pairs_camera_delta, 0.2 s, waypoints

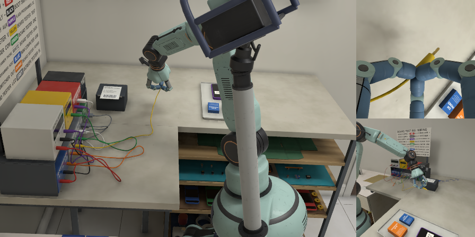R -73 -131 1667, 5 50 86, 94 -32 13, 2, tips 0 -7 132, 7 4 129, -8 7 132. Base. Camera 1683, 6 -86 -51

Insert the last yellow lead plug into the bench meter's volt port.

position x=-2 y=+0 z=-48 rotation rx=-2.7 ry=-6.3 rz=-4.5 grip=-2 thumb thumb_x=+0 thumb_y=+9 thumb_z=-6 index index_x=-6 index_y=-4 index_z=-5 middle middle_x=+11 middle_y=-9 middle_z=-9 | base forward=+0 left=+0 turn_left=+0.0
